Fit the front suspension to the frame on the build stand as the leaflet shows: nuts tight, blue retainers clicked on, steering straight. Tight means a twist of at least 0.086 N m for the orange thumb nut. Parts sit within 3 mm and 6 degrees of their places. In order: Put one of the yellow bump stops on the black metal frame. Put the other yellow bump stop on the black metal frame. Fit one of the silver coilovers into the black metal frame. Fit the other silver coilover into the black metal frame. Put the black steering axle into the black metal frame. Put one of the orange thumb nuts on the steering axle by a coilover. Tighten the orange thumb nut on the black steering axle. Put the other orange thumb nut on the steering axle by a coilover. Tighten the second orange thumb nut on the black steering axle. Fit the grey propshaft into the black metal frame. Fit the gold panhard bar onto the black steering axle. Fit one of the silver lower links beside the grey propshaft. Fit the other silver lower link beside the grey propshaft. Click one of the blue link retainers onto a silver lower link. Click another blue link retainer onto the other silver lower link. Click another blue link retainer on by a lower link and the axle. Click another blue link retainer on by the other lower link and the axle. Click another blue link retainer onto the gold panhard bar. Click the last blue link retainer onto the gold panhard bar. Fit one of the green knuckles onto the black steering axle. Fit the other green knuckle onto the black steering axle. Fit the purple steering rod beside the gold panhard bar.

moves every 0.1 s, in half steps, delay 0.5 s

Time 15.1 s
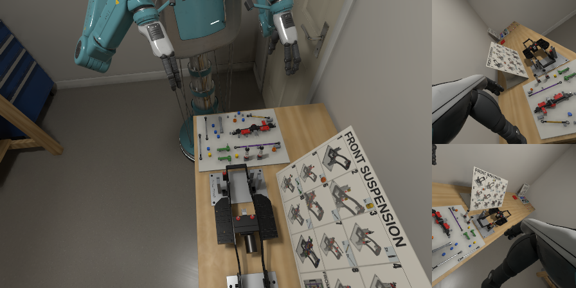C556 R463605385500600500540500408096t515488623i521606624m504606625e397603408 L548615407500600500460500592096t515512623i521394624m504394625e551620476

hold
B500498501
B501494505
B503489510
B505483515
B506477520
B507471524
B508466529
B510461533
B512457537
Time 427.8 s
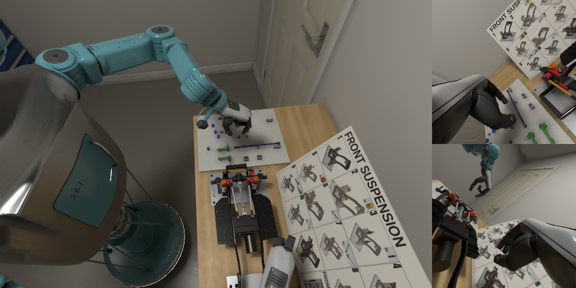C556 R535647272536582544531445578012t515533624i521560625m504560625e445638227 L512646362500600500401500488015t515474625i515432626m506457574e452603420

L508532598500502500500
L507536590
L506536579
L506538559
L504538540
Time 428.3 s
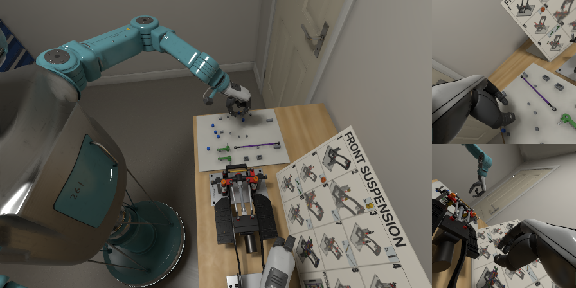C556 R535647272536582544531445578012t515533624i521560625m504560625e445638227 L515653389500600500401500489010t515471625i515435626m506457574e437602434

L501534522
L499526507
L500514500
hold
hold
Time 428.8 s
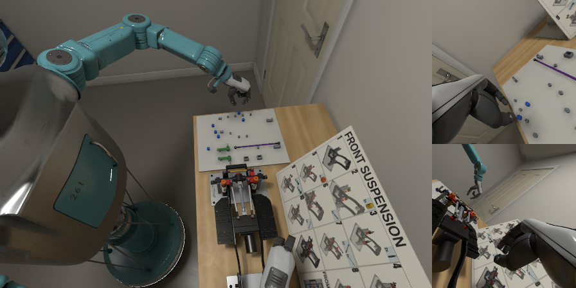C556 R535647272536582544531445578012t515533624i521560625m504560625e445638227 L517662409499600500401499490010t515471625i515435626m506457574e428602439

L500500500500502500500
hold
L500500500
hold
hold
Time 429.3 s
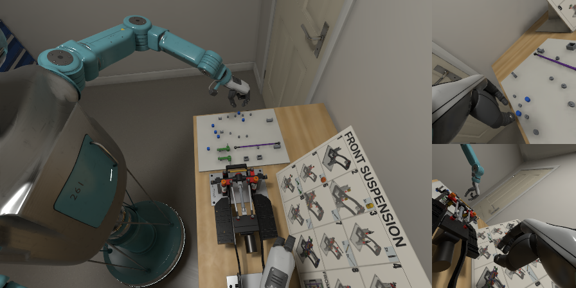C556 R535647272536582544531445578012t515533624i521560625m504560625e445638227 L517667411500600500401500489010t515471625i515435626m506457574e428604439

L502522499
L502542499
L500546500e506510495
L500538500499498498500e505506496
L500528500
L499520498
L500510500
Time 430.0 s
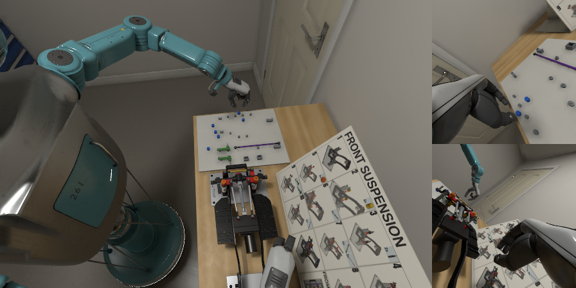C556 R535647272536582544531445578012t515533624i521560625m504560625e445638227 L517668411500600500400500490010t515471625i515435626m506457574e428604439

L500504500
hold
hold
Lt500495500i500505500
hold
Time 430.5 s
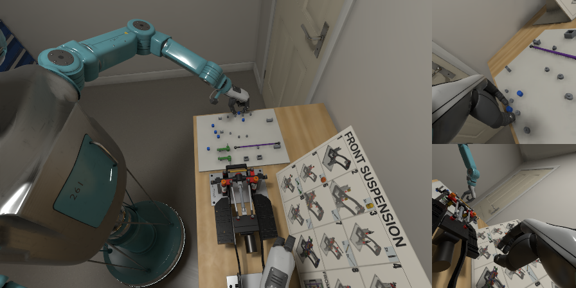C556 R535647272536582544531445578012t515533624i521560625m504560625e445638227 L517678410500600500401500489010t515471625i515435626m506457574e430607437

Lt500494500i500506500
Lt500494500i501507500
Lt500495500i501507500
Lt500494499i501508499
Lt500496499i501507498
Lt501493497i502510496m501500498
Lt501489496i502513495m501500497
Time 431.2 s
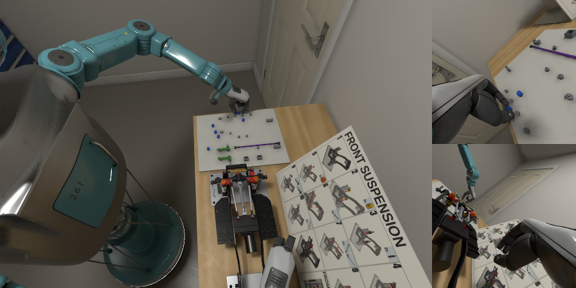C556 R535647272536582544531445578012t515533624i521560625m504560625e445638227 L517678410501600500401501489004t515467625i515439626m506457574e430607437

hold
Lt501488496m500500497
Lm500500497
Lm500500497
hold
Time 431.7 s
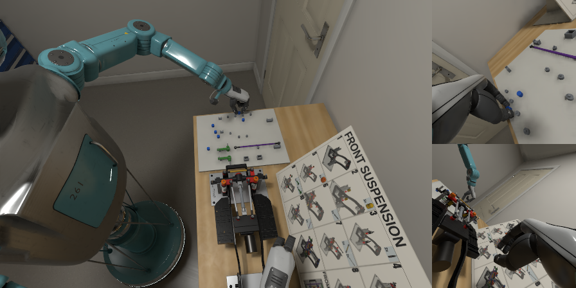C556 R535647272536582544531445578012t515533624i521560625m504560625e445638227 L517678410501600500401501489000t515465625i516442626m506457574e430607437

Li502512496m500500497
hold
hold
L499486498t502489497m500500497
L498468490
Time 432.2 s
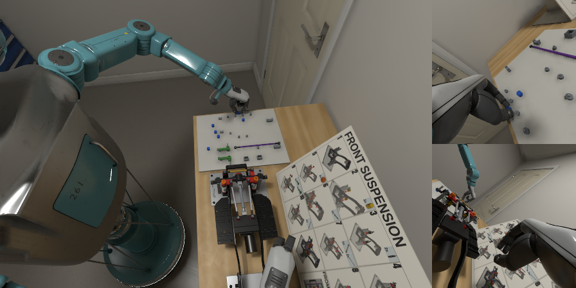C556 R535647272536582544531445578012t515533624i521560625m504560625e445638227 L517678410501600500401501489000t515464624i516443626m507457569e430607437

L498454468t502490497i502511496
L495456443t501493498i501507498m500499499
L496458422500502500500t501494498i501506498m500499501
L497458409
L496462402502500499500t501493498m500500502
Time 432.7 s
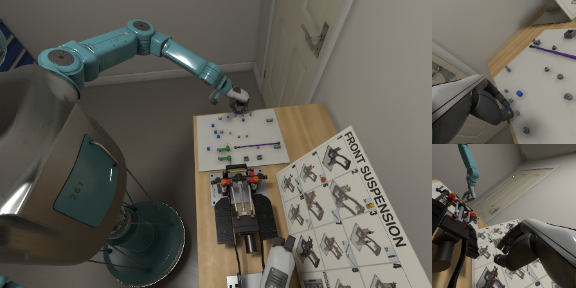C556 R535647272536582544531445578012t515533624i521560625m504560625e445638227 L517677410500600500401500489000t515464624i516443626m507456566e429607437

L495464401e547502469
L494466399t501492498i501508498e548500466
L494466399t501491497i501509497e552504460
L494470399499502498500t501490497m500500498e553506453
L494472399t502489497i502511497e553504448
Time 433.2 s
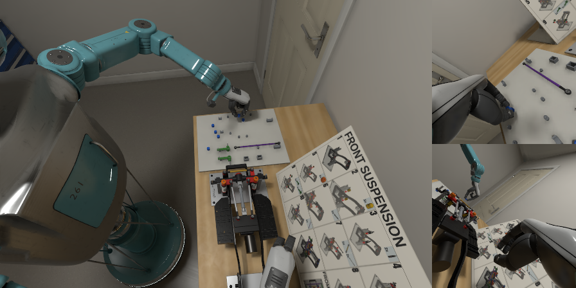C556 R535647272536582544531445578012t515533624i521560625m504560625e445638227 L516666395500600500400500490001t515465625i516442626m507455564e433606436

L494472399t501491497i501509497
L494472399t501494498i501506498
L494474399t501493498i501508497m500500501
L496476398t501492498
L495478396t501494498i501506498e547494416
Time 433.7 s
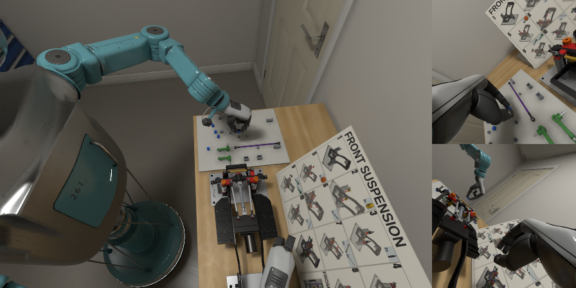C556 R535647272536582544531445578012t515533624i521560625m504560625e445638227 L515657368502600500400502490000t515464624i516443626m507456565e446607426

L495478396501500497500t501493498i501506498m500500501e541490414
L493478397t501492498i501508498e535490410
L493482397499502498500t501491498i501509498e529492407
L495486396t501492498i501508498e524492405
L493490397t501494498i501507498e516494402
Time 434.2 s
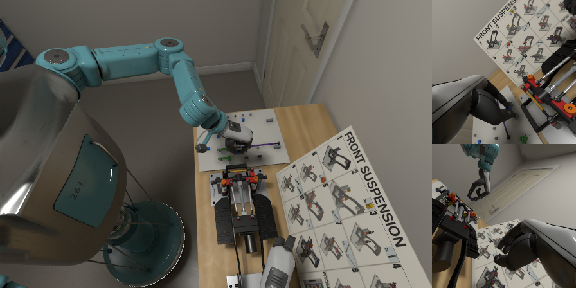C556 R535647272536582544531445578012t515533624i521560625m504560625e445638227 L513650341502600500400502490000t515465624i516443626m507456564e460608407

L494494403499500498500e509494407
L495502414t501492498i502508497
L497518437t501491498i502509497
L496530460t501490497i502510497m500500499
L498532481t501491497i501509497m500500498
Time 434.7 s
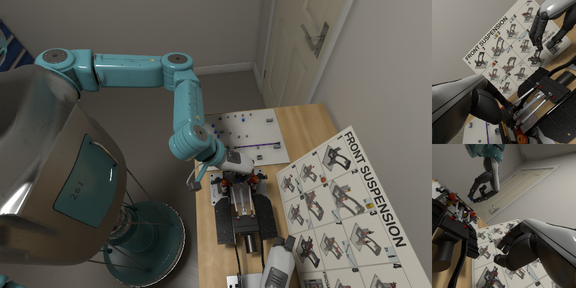C556 R535647272536582544531445578012t515533624i521560625m504560625e445638227 L511645314503600500400503491000t516464625i516442626m507456565e469605383

L499526494t500494498i500506498m500500499
L500516500m500500501
hold
Lm499500502
hold
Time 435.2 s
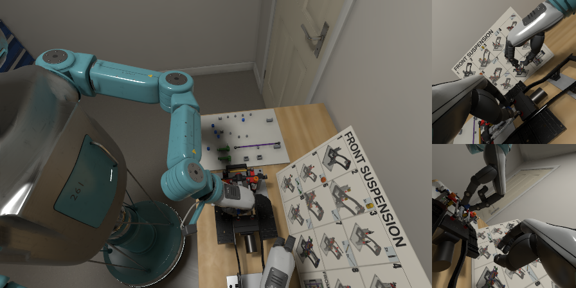C556 R535647271536582544531445578012t515533624i521560625m504560625e445639227 L510647294504600501400504491000t516464625i517443626m507456565e469606364

hold
hold
hold
L500502500
L502504499501500497500
L502508499
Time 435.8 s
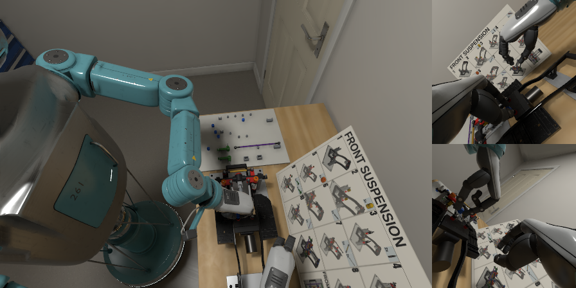C556 R535647272536582544531445578012t515533624i521560625m504560625e445639227 L510651293504600500400504491000t516464624i516442626m506456566e469608363

L500508500
L500508500
L500508500
L500508500
hold
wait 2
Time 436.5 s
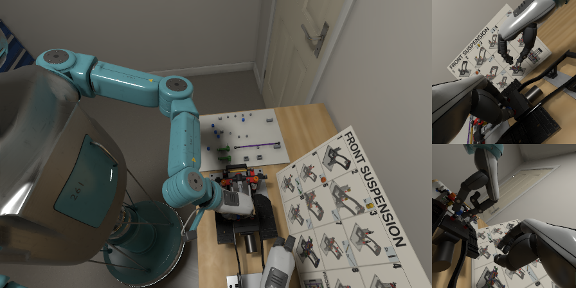C556 R535647272536582544531445578012t515533624i521560625m504560625e445639227 L510652293505600500401505491000t516464624i516442626m506456566e468609363

L500502500t501491497i502510497
Lt501487496i502514495m500500499
L500506500m500500498
L500508500m500500497
L498510501t501486496i502515495
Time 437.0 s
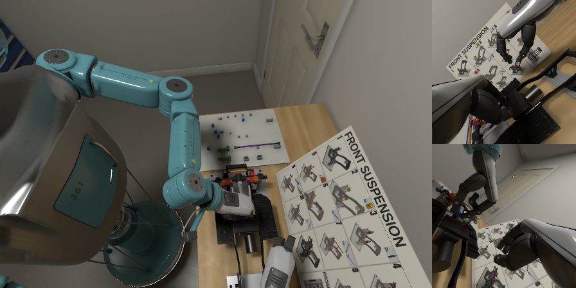C556 R535647272536582544531445578012t515533624i521560625m504560625e445639227 L510653293505600500401505491000t516464624i516442626m506456566e468609363

L498512501t501484494i503517493
L500512500t502481493i504520492
L501514502t502479492i504522491
Lt502477490i503524489m500499499
Lt502477490i500521489
